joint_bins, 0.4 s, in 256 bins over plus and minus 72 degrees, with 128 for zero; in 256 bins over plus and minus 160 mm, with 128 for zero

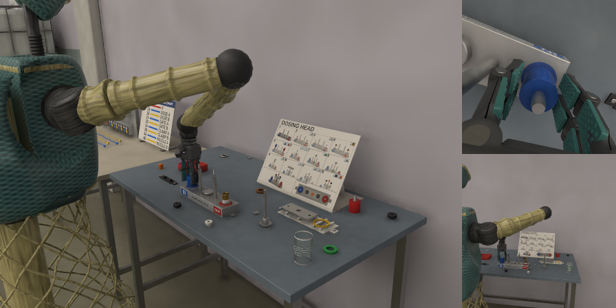R joints 113 48 45 134 -97 -60 -100, 513 -190 73, -1 -1 -100, -3 100 -1, 49. Torso joints 732. Base. Camera -377 -1515 668, 61 73 -30, 76 -65 -4

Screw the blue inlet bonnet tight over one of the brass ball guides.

129 127 127 128 128 129 105 112 128 128 128 128
